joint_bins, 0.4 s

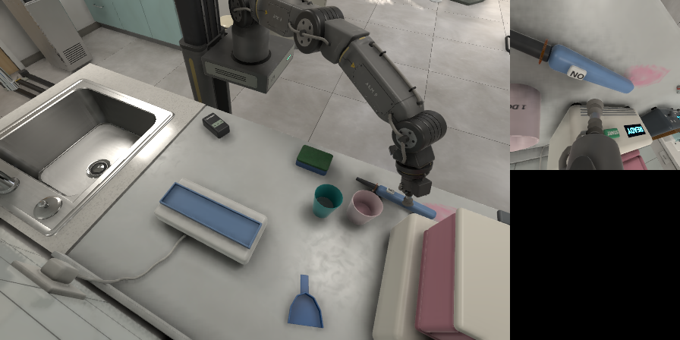R joints 30 75 -7 31 8 47 16, 706 -402 49, 37 -23 -90, 74 66 14, 40. Torso joints 563. Base. Camera 482 -814 582, -25 51 -82, 89 45 0

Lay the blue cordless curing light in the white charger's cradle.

129 133 129 127 129 119 127 255 128 128 128 128
